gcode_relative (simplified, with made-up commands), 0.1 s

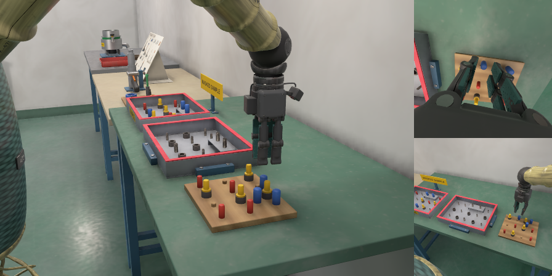R 736 -81 97, 0 0 -100, 0 -100 0, 31. Camera 480 -945 428, 14 94 -31, 99 -15 -2

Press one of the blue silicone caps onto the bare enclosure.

G91 G1 X1.0 Y-1.6 Z-5.4
